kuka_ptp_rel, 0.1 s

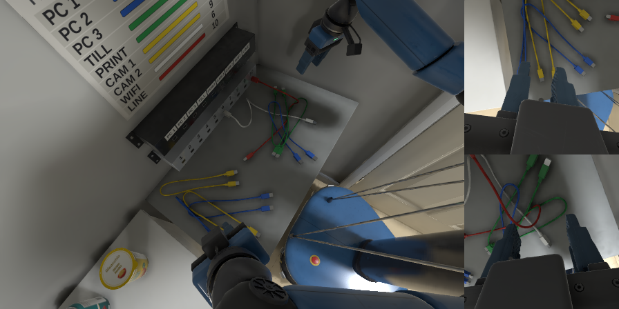R joints 11 -2 114 8 -99 11, 464 -259 976, 25 9 -96, -31 -94 -17, 56. L joints 28 -15 139 21 -101 -38, 384 287 1056, 46 -15 -87, -31 -95 0, 28. Torso joints 804. Base. Camera 308 269 1464, 34 -29 -90, -81 -57 -13

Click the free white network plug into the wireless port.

R: PTP_REL {A1 -1.14, A2 3.33, A3 -6.88, A4 -1.73, A5 1.44, A6 7.29}
L: PTP_REL {A1 -0.07, A2 0.04, A3 -0.04, A4 -0.04, A5 0.01, A6 0.05}
